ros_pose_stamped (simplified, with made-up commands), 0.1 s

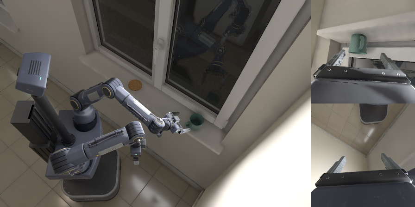R 420 -203 1196, 0 0 -100, 0 100 0, 110. L 687 13 1096, 74 39 -55, -47 88 0, 110. Camera 453 -619 2298, 5 53 -84, 100 -3 5
right_pose: {position: {x: 0.4200, y: -0.2027, z: 1.1965}, orientation: {x: 0.000, y: -1.000, z: 0.000, w: 0.001}}
right_gripper: {position: 0.1100}
left_pose: {position: {x: 0.6869, y: 0.0130, z: 1.0959}, orientation: {x: -0.216, y: 0.853, z: 0.114, w: 0.461}}
left_gripper: {position: 0.1100}

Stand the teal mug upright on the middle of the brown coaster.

right_pose: {position: {x: 0.4202, y: -0.2028, z: 1.1963}, orientation: {x: 0.000, y: -1.000, z: 0.000, w: 0.001}}
left_pose: {position: {x: 0.7168, y: 0.0088, z: 1.0961}, orientation: {x: -0.214, y: 0.853, z: 0.113, w: 0.463}}
